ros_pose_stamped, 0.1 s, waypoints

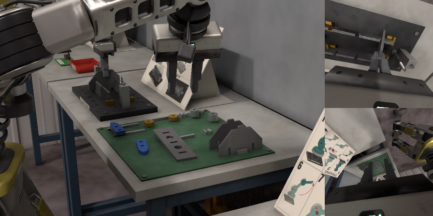R 399 -278 1128, -4 40 -92, -100 -8 1, 30. L 226 700 909, 0 0 -100, -30 96 0, 6. Base. Camera 294 -1198 1395, 7 95 -32, 100 -8 -4
right_pose: {position: {x: 0.3989, y: -0.2780, z: 1.1282}, orientation: {x: -0.718, y: 0.665, z: 0.154, w: 0.136}}
right_gripper: {position: 0.0299}
left_pose: {position: {x: 0.2256, y: 0.6997, z: 0.9093}, orientation: {x: -0.149, y: 0.989, z: -0.002, w: 0.001}}
left_gripper: {position: 0.0059}
base: {forward: 0.0000, left: 0.0000, turn_left: 0.000}

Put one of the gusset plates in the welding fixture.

right_pose: {position: {x: 0.3988, y: -0.2781, z: 1.1291}, orientation: {x: -0.715, y: 0.666, z: 0.156, w: 0.143}}
left_pose: {position: {x: 0.2258, y: 0.6997, z: 0.9037}, orientation: {x: -0.150, y: 0.989, z: -0.002, w: 0.001}}
left_gripper: {position: 0.0000}
base: {forward: 0.0001, left: 0.0000, turn_left: 0.000}
